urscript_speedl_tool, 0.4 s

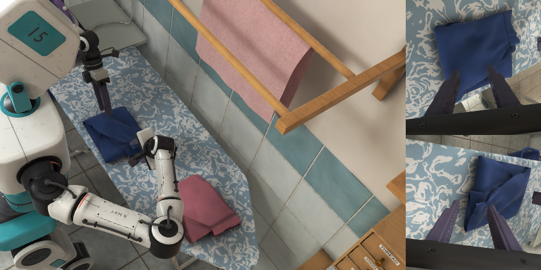R -45 1284 850, -31 83 46, -45 -56 70, 52. L -175 1278 1018, 26 88 -40, 48 -48 -74, 51. Base. Camera 1361, 12 80 59, 99 -14 0

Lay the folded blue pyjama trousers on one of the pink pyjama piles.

speedl(in_tool([-0.002, 0.040, 0.080, -0.01, 0.00, -0.01]), a=5) # right
rq_move(151) # right
speedl(in_tool([0.001, -0.077, 0.016, -0.23, 0.00, 0.01]), a=5) # left
rq_move(153) # left
set_base([0.000, 0.000, 0.000])
